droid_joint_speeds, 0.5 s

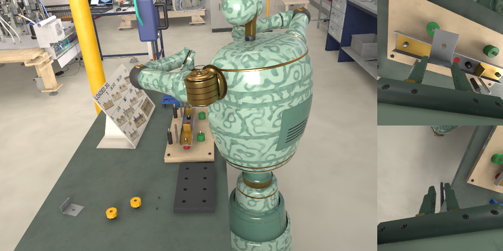R joints 123 68 -115 134 -114 101 -134, 338 -281 1079, 0 0 -100, 25 97 0, 20. L joints 90 11 -91 95 -129 107 -78, 416 -11 1013, -2 0 -100, -79 62 1, 49. Torso joints 382. Base. Camera -673 888 1693, 67 -54 -50, -66 -75 -8

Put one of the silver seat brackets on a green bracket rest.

[0.00, 0.00, 0.00, 0.00, 0.00, 0.00, 0.00, 0.82, -0.07, -0.24, -0.05, -0.33, -0.01, -0.09, -0.25, 0.64, 0.000, 0.000, 0.000, 0.000]
